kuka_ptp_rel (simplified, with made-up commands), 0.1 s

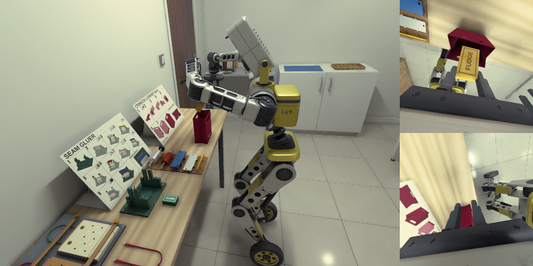R joints 148 68 -126 123 -63 96 144, 325 -288 252, -1 0 -100, -100 8 1, 24. L joints 107 -5 -84 69 -63 102 77, 374 -94 260, -21 0 -98, -2 -100 0, 44. Torso joints 367. Base. Camera 119 1102 707, 20 -85 -48, -98 -19 -7

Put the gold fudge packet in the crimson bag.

L: GRIP(41.7)
